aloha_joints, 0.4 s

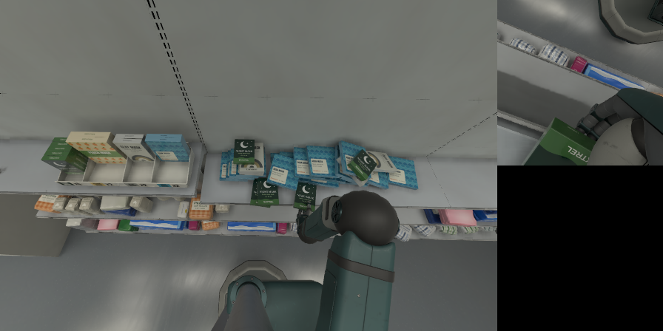R joints -75 65 116 -34 -171, 210 485 17, 33 88 -34, -21 -28 -94, 36, tips 15 21 124, 21 72 125, 4 71 125. Torso joints 938. Base. Head 90 62. Camera -60 237 890, 0 47 -88, 100 0 0
[-1.311, 1.133, 2.028, -0.601, -2.982, 0.37, 0.015, 0.021, 0.124, 0.021, 0.072, 0.125, 0.004, 0.071, 0.125, 0.938, 0.000, 0.000, 0.000, 1.569, 1.081]

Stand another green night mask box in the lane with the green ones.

[-1.309, 1.134, 2.025, -0.602, -2.982, 0.28, 0.015, 0.027, 0.124, 0.021, 0.067, 0.125, 0.004, 0.070, 0.125, 0.938, 0.000, 0.000, 0.000, 1.567, 1.081]
